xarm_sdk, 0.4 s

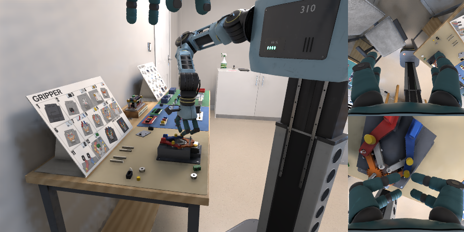R 281 -270 56, 1 -2 -100, -17 -99 2, 17, tips 19 -17 109, 19 16 109, -19 16 109, -19 -16 109. L 563 87 448, 0 0 -100, 0 -100 0, 112, tips 19 66 131, 19 -66 131, -19 -66 131, -19 66 131. Base. Camera 695 350 401, -47 -82 -33, -87 50 0
right.set_servo_cartesian([281.3, -270.3, 56.1, 178.9, -0.8, -9.7])
right.set_gripper_position(126)
right.move_thumb(18.6, -16.5, 109.3)
right.move_index(18.6, 16.2, 108.8)
right.move_middle(-18.6, 16.0, 109.2)
right.move_ring(-18.6, -16.1, 109.2)
left.set_servo_cartesian([563.0, 86.5, 447.6, -179.9, 0.2, 0.1])
left.set_gripper_position(850)
left.move_thumb(18.6, 66.1, 131.0)
left.move_index(18.6, -66.1, 131.0)
left.move_middle(-18.6, -66.1, 131.0)
left.move_ring(-18.6, 66.2, 131.0)
base.move(0.0, 0.0, 0.0)

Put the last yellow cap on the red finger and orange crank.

right.set_servo_cartesian([342.2, -238.6, 71.1, 179.3, 0.7, -24.5])
right.set_gripper_position(132)
right.move_thumb(18.6, -17.0, 109.4)
right.move_index(18.6, 17.3, 108.8)
right.move_middle(-18.6, 17.1, 109.5)
right.move_ring(-18.6, -17.2, 109.5)
left.set_servo_cartesian([562.9, 86.6, 447.7, -180.0, 0.1, 0.1])
base.move(0.1, 0.0, 0.0)
